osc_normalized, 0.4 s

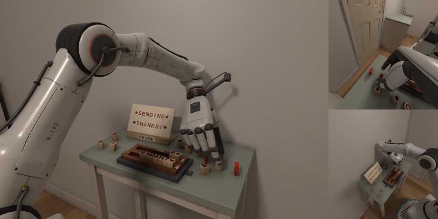R 617 -49 877, 20 -36 -91, -87 -49 0, 22, tips 21 36 176, 22 97 178, 9 61 105, -14 57 94, -30 56 85. Base. Camera 115 -397 1238, 60 73 -33, 77 -64 -3

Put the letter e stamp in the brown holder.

[0.002, 0.014, -0.053, -0.001, 0.001, -0.028, 0.74, 0.001, 0.004, 0.006, -0.005, -0.006, -0.003, -0.001, 0.006, 0.002, -0.001, -0.002, 0.004, -0.001, -0.002, -0.001, 0.000, 0.000, 0.000]
